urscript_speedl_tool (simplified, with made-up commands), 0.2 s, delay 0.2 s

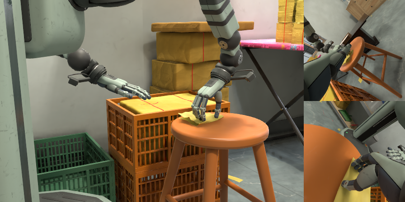R 173 277 1006, -2 100 -1, -83 -2 -56, 44, tips 13 11 105, 18 67 106, 3 67 105, -11 68 102. L -94 248 1003, 24 97 -2, -95 24 22, 25, tips 47 -87 62, 22 -121 81, 4 -129 86, -15 -122 81. Camera 748, 0 22 98, 100 2 0

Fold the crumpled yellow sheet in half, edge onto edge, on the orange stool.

right: speedl(in_tool([0.006, -0.001, 0.013, 0.00, 0.00, 0.00]), a=5)
right: rq_move(116)
right: set_thumb([0.000, 0.000, 0.000])
right: set_index([0.000, 0.000, 0.000])
right: set_middle([0.000, 0.000, 0.000])
right: set_ring([0.000, 0.000, 0.000])
left: speedl(in_tool([0.000, 0.000, 0.000, 0.00, 0.00, 0.00]), a=5)
left: rq_move(177)
left: set_thumb([0.000, 0.000, 0.000])
left: set_index([0.000, 0.000, 0.000])
left: set_middle([0.000, 0.000, 0.000])
left: set_ring([0.000, 0.000, 0.000])
